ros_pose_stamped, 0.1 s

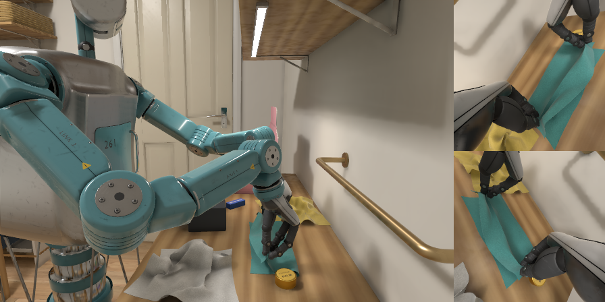R 539 -128 48, -31 -10 -95, 90 30 -32, 0, tips 15 40 125, 22 53 126, 4 49 126. L 554 72 46, -30 10 -95, -90 29 32, 0, tips 14 -36 125, 22 -49 125, 4 -47 125. Base. Camera 480 -686 378, -6 98 -19, 100 6 0
right_pose: {position: {x: 0.5394, y: -0.1279, z: 0.0484}, orientation: {x: -0.577, y: -0.800, z: 0.134, w: 0.096}}
right_gripper: {position: 0.0000}
right_thumb: {thumb_x: 0.0151, thumb_y: 0.0404, thumb_z: 0.1255}
right_index: {index_x: 0.0220, index_y: 0.0525, index_z: 0.1263}
right_middle: {middle_x: 0.0041, middle_y: 0.0493, middle_z: 0.1265}
left_pose: {position: {x: 0.5544, y: 0.0724, z: 0.0462}, orientation: {x: 0.580, y: -0.798, z: -0.133, w: 0.093}}
left_gripper: {position: 0.0000}
left_thumb: {thumb_x: 0.0143, thumb_y: -0.0364, thumb_z: 0.1254}
left_index: {index_x: 0.0217, index_y: -0.0485, index_z: 0.1251}
left_middle: {middle_x: 0.0036, middle_y: -0.0472, middle_z: 0.1250}
base: {forward: 0.0000, left: 0.0000, turn_left: 0.000}

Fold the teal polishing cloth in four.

right_pose: {position: {x: 0.5351, y: -0.1282, z: 0.0425}, orientation: {x: -0.575, y: -0.799, z: 0.139, w: 0.103}}
right_thumb: {thumb_x: 0.0158, thumb_y: 0.0534, thumb_z: 0.1214}
right_index: {index_x: 0.0207, index_y: 0.0446, index_z: 0.1232}
right_middle: {middle_x: 0.0044, middle_y: 0.0445, middle_z: 0.1238}
left_pose: {position: {x: 0.5501, y: 0.0733, z: 0.0423}, orientation: {x: 0.579, y: -0.797, z: -0.141, w: 0.098}}
left_thumb: {thumb_x: 0.0155, thumb_y: -0.0505, thumb_z: 0.1212}
left_index: {index_x: 0.0203, index_y: -0.0405, index_z: 0.1220}
left_middle: {middle_x: 0.0041, middle_y: -0.0438, middle_z: 0.1233}
base: {forward: -0.0001, left: 0.0000, turn_left: 0.000}
